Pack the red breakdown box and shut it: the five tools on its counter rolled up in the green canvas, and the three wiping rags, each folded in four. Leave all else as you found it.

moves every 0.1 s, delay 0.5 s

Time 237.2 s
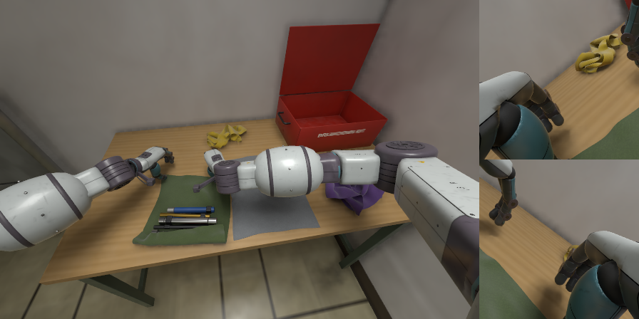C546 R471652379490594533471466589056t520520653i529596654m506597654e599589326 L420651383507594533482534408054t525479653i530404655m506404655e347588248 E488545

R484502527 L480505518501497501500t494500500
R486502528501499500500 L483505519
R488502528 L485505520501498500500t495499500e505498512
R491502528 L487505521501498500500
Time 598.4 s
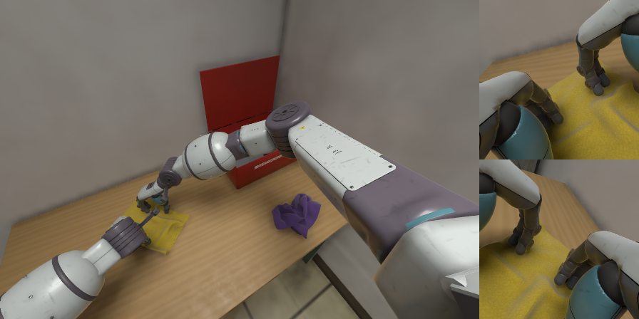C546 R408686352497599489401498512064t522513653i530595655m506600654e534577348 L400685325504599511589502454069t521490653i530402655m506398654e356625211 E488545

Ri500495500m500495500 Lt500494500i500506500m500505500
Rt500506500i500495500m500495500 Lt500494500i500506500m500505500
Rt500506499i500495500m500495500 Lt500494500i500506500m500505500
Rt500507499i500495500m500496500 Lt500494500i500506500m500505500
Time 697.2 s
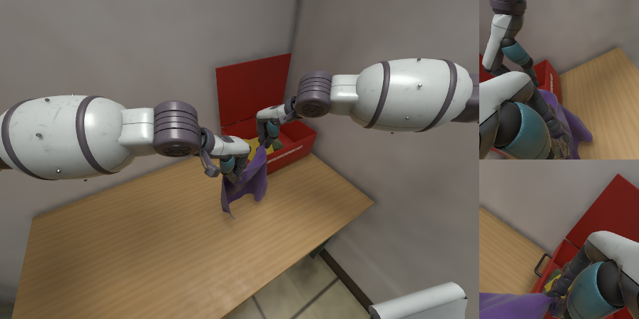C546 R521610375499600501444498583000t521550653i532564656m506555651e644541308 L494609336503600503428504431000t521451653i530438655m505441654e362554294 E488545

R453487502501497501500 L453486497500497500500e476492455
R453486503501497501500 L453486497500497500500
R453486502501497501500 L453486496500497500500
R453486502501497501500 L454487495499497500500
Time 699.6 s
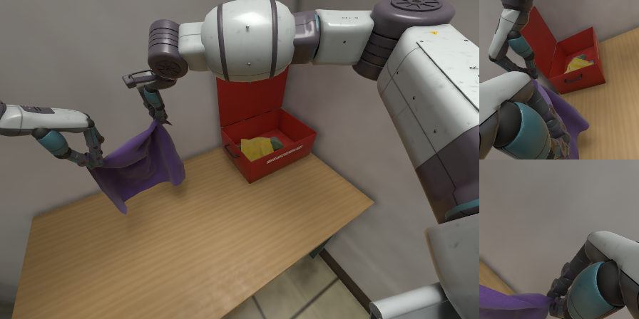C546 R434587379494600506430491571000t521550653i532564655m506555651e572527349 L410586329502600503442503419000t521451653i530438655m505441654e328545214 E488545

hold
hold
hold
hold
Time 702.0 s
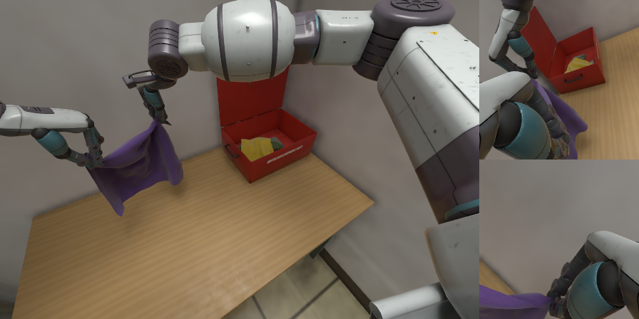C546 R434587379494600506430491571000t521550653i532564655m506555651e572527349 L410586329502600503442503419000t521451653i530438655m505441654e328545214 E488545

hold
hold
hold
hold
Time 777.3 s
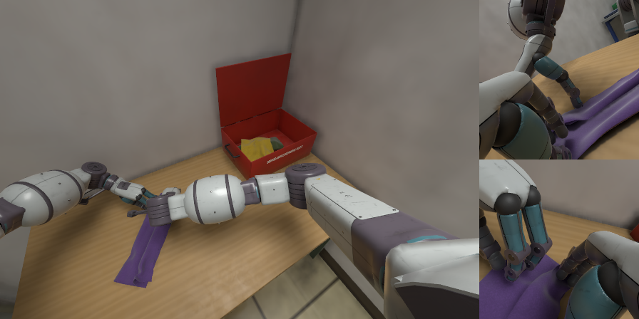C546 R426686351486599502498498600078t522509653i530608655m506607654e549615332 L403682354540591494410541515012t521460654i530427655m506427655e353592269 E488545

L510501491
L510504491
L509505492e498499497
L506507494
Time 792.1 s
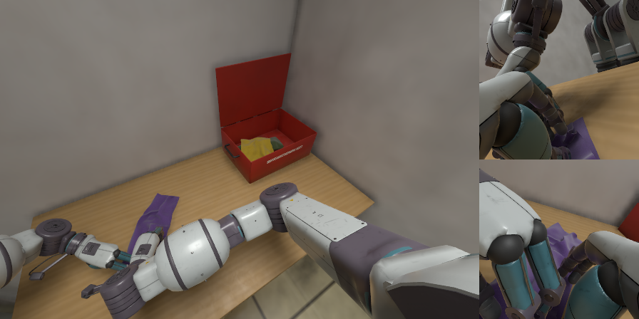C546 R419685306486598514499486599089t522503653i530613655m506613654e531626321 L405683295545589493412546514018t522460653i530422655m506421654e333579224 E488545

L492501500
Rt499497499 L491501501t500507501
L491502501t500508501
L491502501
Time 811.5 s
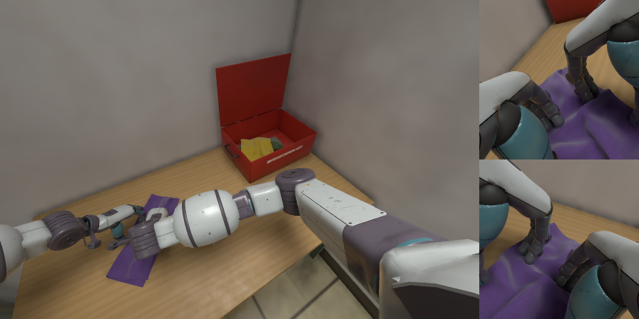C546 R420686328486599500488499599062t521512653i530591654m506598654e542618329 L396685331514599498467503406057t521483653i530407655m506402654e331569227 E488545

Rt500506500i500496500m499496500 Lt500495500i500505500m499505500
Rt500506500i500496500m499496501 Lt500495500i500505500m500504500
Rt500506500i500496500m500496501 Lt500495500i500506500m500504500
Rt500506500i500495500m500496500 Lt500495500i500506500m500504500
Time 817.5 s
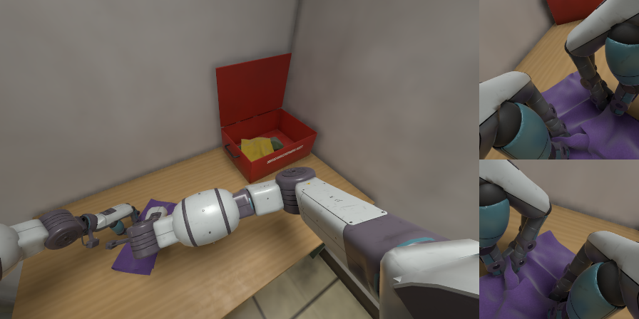C546 R420683328486599500488498599002t522543654i529564655m506568653e543617329 L396683331514599498467502406000t520455653i531437655m506433652e331568225 E488545

R500478500e498491505 L500478500
R500478499e498492505 L500478500
R500481499e498493504 L500482500
R500487500e499495503 L500486500
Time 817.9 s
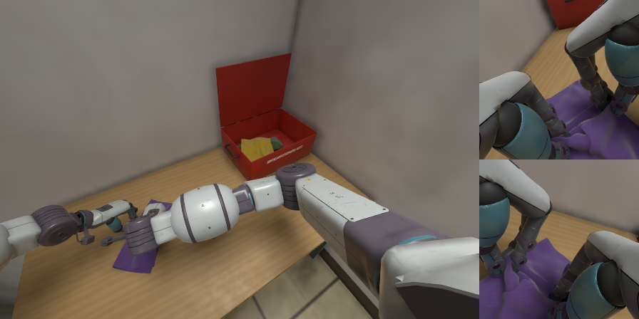C546 R420677328486599500488498599002t522543654i529564655m506568654e542615331 L396676331514599498467503406000t520455653i531437655m506433652e330565223 E488545

R500493500e499497502 L501492500
R500498500
hold
hold
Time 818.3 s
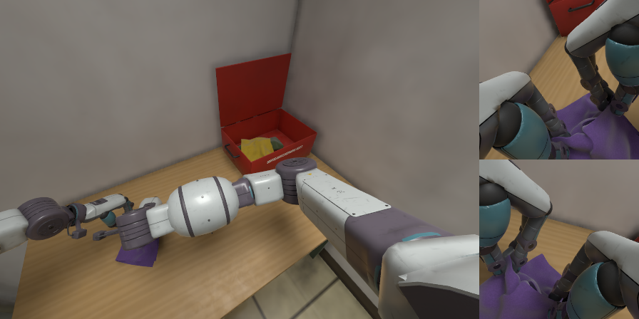C546 R420668328486599500488498599002t522543654i529564655m505567654e542611334 L396667331514599498467503406000t520455653i531437655m506433652e329562220 E488545

hold
hold
R500495499 L499495500
R500489499 L499489500
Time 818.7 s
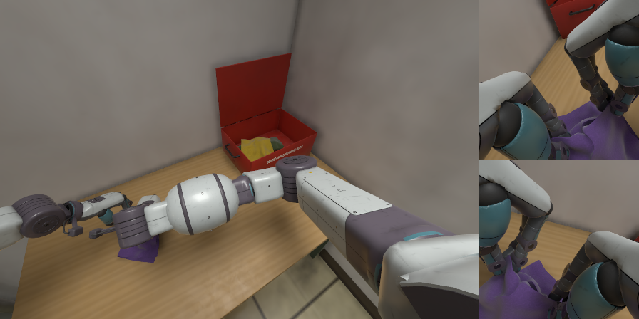C546 R420665327486599500488498599002t522543654i529564655m505567654e542610334 L397664330514599498467502406000t520455653i531437655m506433652e329560219 E488545

R500482500 L499482500
R501478500500500499500e497490505 L499479499
R501475500e496488506 L499476499500500501500
R501475499e495487506 L500475500
R501477499e496490505 L500476500
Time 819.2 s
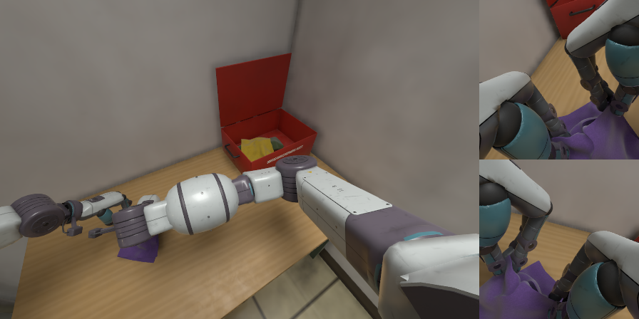C546 R420664327486599500488498599002t522543654i529564655m505567654e542610334 L396663330514599498467502406000t520455653i531437655m506433652e329560218 E488545

R501475500e496489505 L500475501
R501473502e497488506 L500473501500499500500
R503471503500499499500e500486507 L501470503
R505469507500498499500e505484508 L504469504500498500500
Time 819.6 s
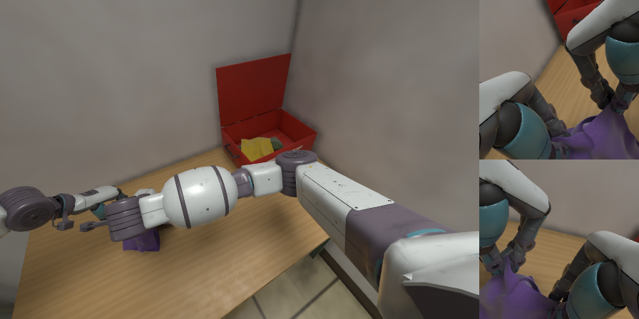C546 R420655328487599500488498599002t522543654i529564655m505567654e541606336 L396654330513599498467502406000t520455653i531437655m506433652e329558215 E488545

R508469510499496500500e510482509 L506468506499496500500
R510471513499495500500e516481510 L509471507499494500500
R512472514499494500500 L511472509499494500500t505470488
R512472516499493500500 L512472510499493500500
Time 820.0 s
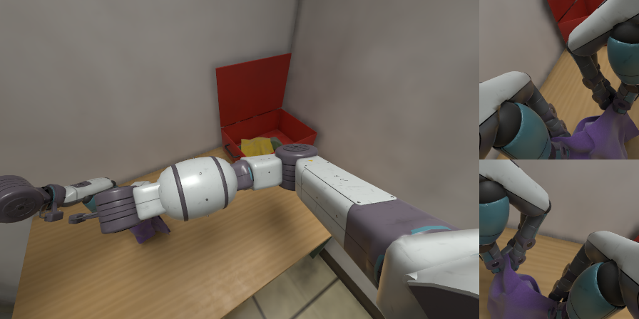C546 R421645328487599500488498599002t522543654i529564655m505567654e540602339 L396643331513599498468503405000t520455653i531437655m506433652e329555212 E488545

R513474517499492500500 L513474510499493500500
R511479515499493500500 L511479509499494500500
R509484511500495500500 L509484507500496500500
R505491506 L504491504500497500500
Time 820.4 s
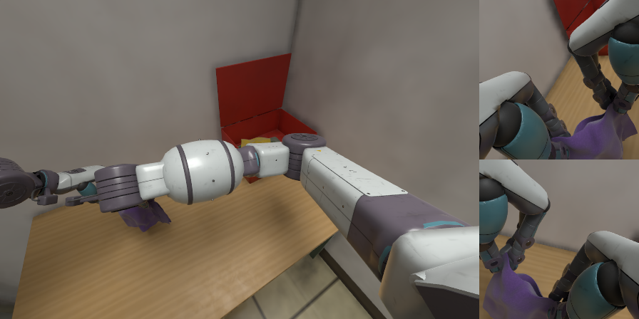C546 R424633332487599499482499598002t522543654i529564655m505567654e544595342 L399631333513599499473502404000t520455653i531437655m506433652e328553212 E488545

hold
hold
L500500500
R500500500
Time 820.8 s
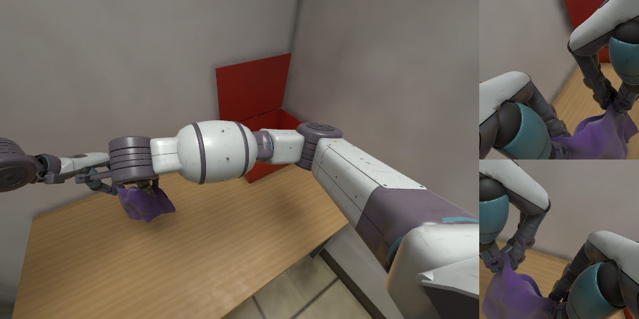C546 R428623338487599497473500596002t522543654i529564655m505567654e552589345 L403622337513599498482501402000t520455653i531437655m506433652e328552216 E488545

hold
hold
hold
hold
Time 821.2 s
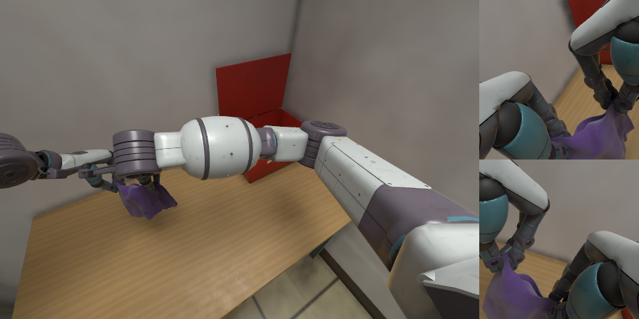C546 R429622339487599497472499596002t522543654i529564655m505567654e554588346 L404620337513599499484501401000t520455653i531437655m506433652e329552217 E488545

hold
hold
hold
hold
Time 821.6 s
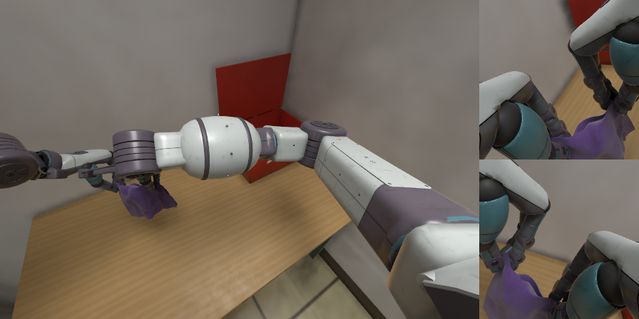C546 R429622339487599497472499596002t522543654i529564655m505567654e554587345 L404620337513599499484501401000t520455653i531437655m506433652e328552217 E488545

hold
hold
hold
hold
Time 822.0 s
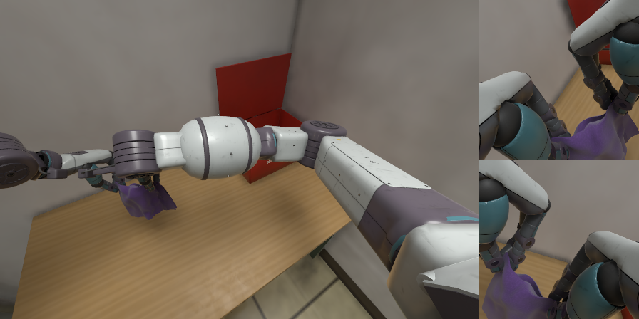C546 R429622339487599497472499596002t522543654i529564655m505567654e554587346 L404620337513599499484501401000t520455653i531437655m506433652e329552218 E488545

hold
hold
hold
hold
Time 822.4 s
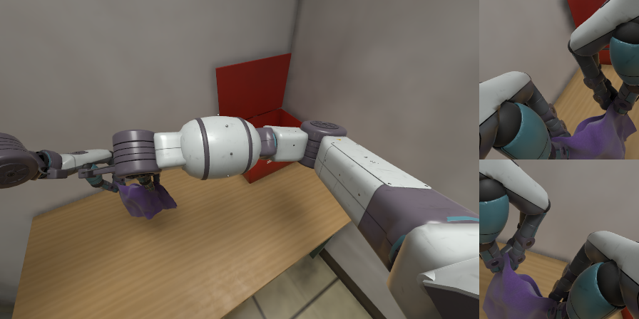C546 R429622339487599497472499596002t522543654i529564655m505567654e554588346 L404620337513599499484501401000t520455653i531437655m506433652e329552218 E488545

hold
hold
hold
B500499500
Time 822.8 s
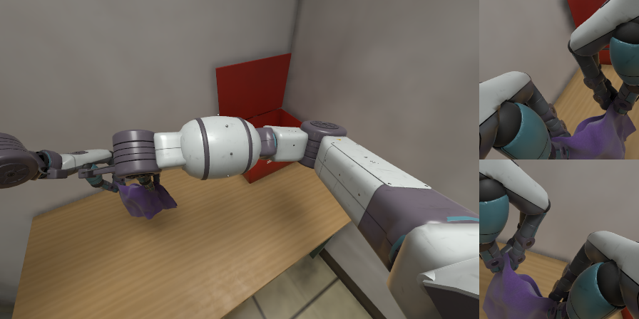C546 R429622339487599497472499596002t522543654i529564655m505567654e554588345 L404620337513599499484501401000t520455653i531437655m506433652e329552218 E488545

B502494500
B504486500
B507478500
R504500502499500500500 B509472500
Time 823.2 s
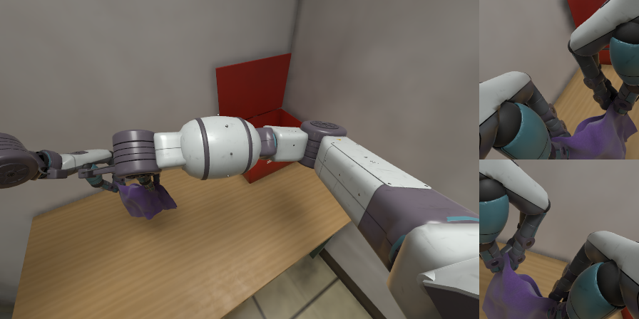C546 R429622339487599497472499596002t522543654i529564655m505567654e554588346 L404620337513599499484501401000t520455653i531437655m506433652e329552218 E488545

B510469500
B509471500
B507478500
B504488500
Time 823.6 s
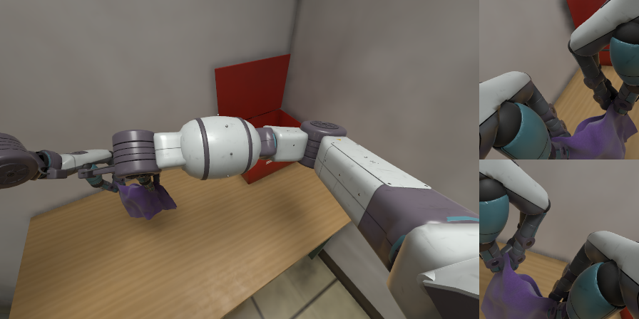C546 R429622339488599497472499596002t522543654i529564655m505567654e554588346 L405621338514599499484501401000t520455653i531437655m506433652e329552218 E488545

R496500498
hold
hold
hold
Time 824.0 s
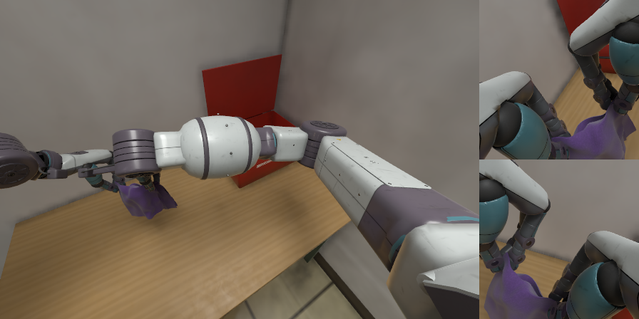C546 R429622338487599496472500596002t522543654i529564655m505567654e552587344 L404620337513599499484501401000t520455653i531437655m506433652e326552216 E488545

hold
hold
hold
hold
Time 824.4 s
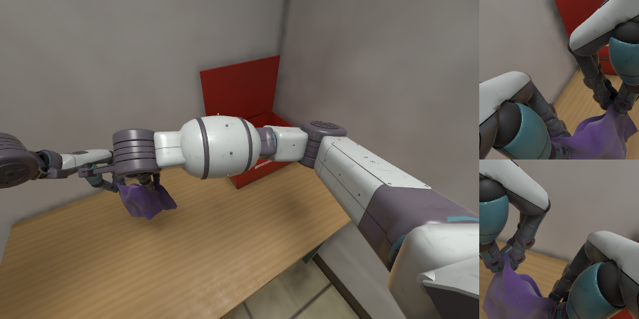C546 R429622339488599496472500596002t522543654i529564655m505567654e555588346 L404620337513599499484501401000t520455653i531437655m506433652e329552218 E488545

hold
hold
hold
hold
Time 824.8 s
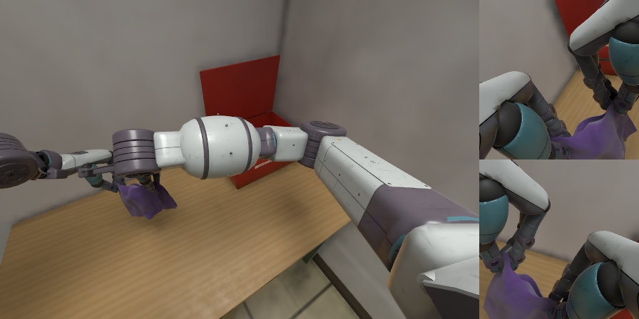C546 R429622339488599496472500596002t522543654i529564655m505567654e554588345 L404620337513599499484501401000t520455653i531437655m506433652e328552217 E488545

hold
hold
hold
R505497506500499500500 L505497504500499500500
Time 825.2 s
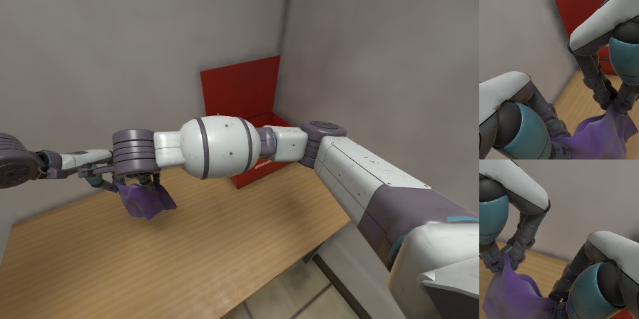C546 R429622339488599496472500596002t522543654i529564655m505567654e554588346 L404620337513599499484501401000t520455653i531437655m506433652e329552218 E488545

R511493512500497500500 L512493510500497500500
R519489520500495500500t503532487 L520489516500495500500
R524488525499494500500 L524488520499494500500
R526487528499494500500 L526487522499494501500
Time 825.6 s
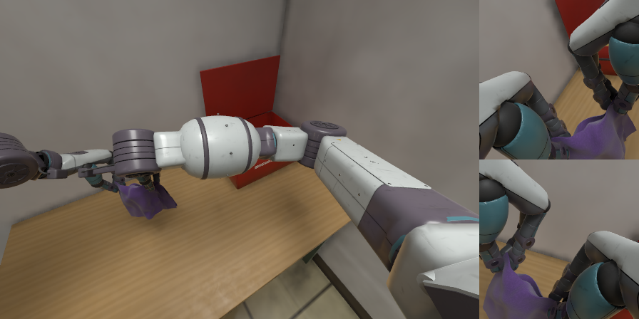C546 R429622339488599496472500596002t522543654i529564655m505567654e554588345 L404620337513599499484501401000t520455653i531437655m506433652e329552218 E488545

R526487527499494500500e537486499 L526487522500494501500
R526488526500494500500e537486498 L526488521500495500500
R526489526500494500500e536488497 L527489521500495500500
R527491526499495500500e534491495 L528491521499495500500
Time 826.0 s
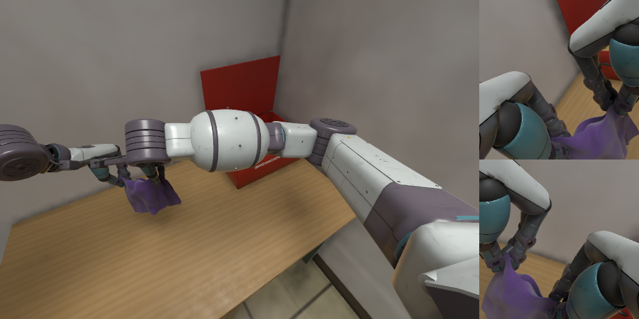C546 R434619344488599496467500595002t522543654i529564655m505567653e560586346 L410617342514599499489501401000t520455653i531437655m506433652e329552223 E488545

R528491527499495500500e533491494 L529491522500495500500
R529492528499495500500e533491493 L529492523500495500500
R530495527499495500500e532493492 L530495522500495500500e516497541
R530496528499495500500e532493491 L531495523499495500500t505470488
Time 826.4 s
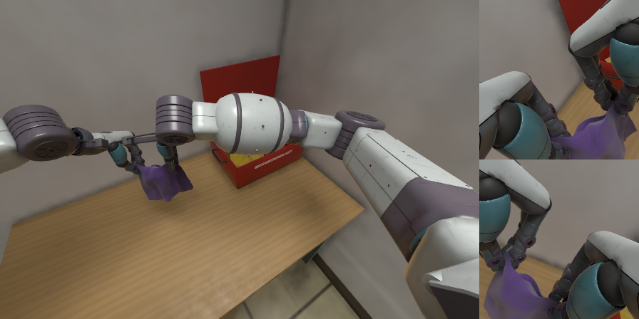C546 R444614355489599494459500591002t522543654i529564655m505567653e574581346 L420613350514599500496500400000t520455653i531437655m506433652e331553238 E488545

R531495528500495500500 L532494524500495500500
R533496530499495500500 L533496525499495500500
R533497529499495500500 L534498525499495500500
R533498529499496500500 L534497526499495500500
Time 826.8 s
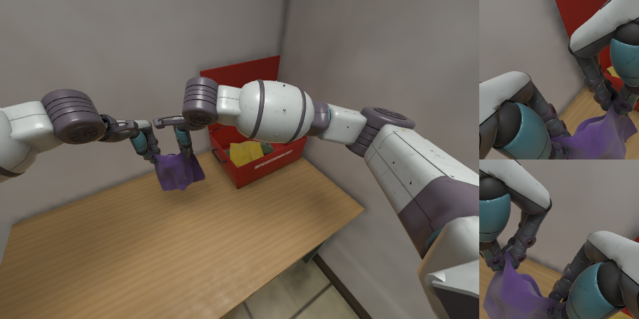C546 R455611365489599492453502588002t522543654i529564655m505567653e587577343 L431609359514599500504499400000t520455653i531437655m506433652e336552254 E488545

R533498528499496499500 L534497525500496500500e527497540
R534498528499496499500e522492491 L534497524500496500500e528496538
R534497527499497499500e521491490 L534497524500497500500e530497536
R535498526499498500500e520493489 L535498524500497500500e531500534
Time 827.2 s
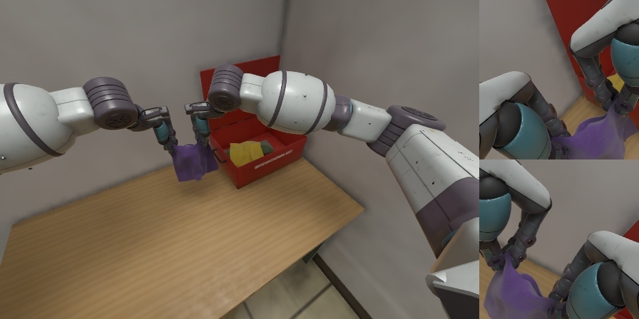C546 R468609376490599490447503585002t522543654i529564655m505567653e599574339 L444608368514599499511498401000t520455653i531437655m506433652e344552271 E488545

R535500525499498500500e519496489 L535499523500498500500e531500532
R535502523 L535501521499499500500e530501530
R533500522 L533500521e530500527
R533499521 L532499520500499500500e530500525
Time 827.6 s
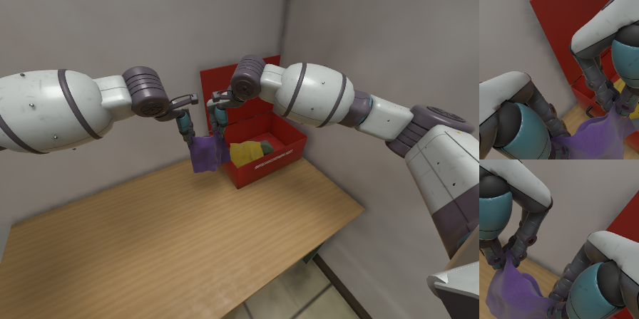C546 R481608387491599488442504581002t522543654i529564655m505567653e609572335 L458606378515599499517496401000t520455653i531437655m506433652e355551287 E488545

R532500520500499499500 L532500520e530500523
R533501520 L532500520e530501523
R533501521 L532500520e531500521
R533502521499500500500 L532501520500499500500e532501520
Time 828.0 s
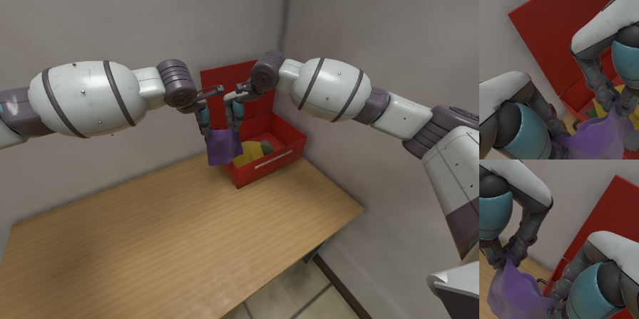C546 R495608397492599487440505580002t523543654i529564655m505567653e616570331 L472606387515599498519495402000t520455653i531437655m506433652e368551300 E488545

R533501521 L533501520e532500519
R530502518 L530502518e530501517
R528505516499499499500 L527504516500500499500e527503514
R524506514 L523505515e523504511
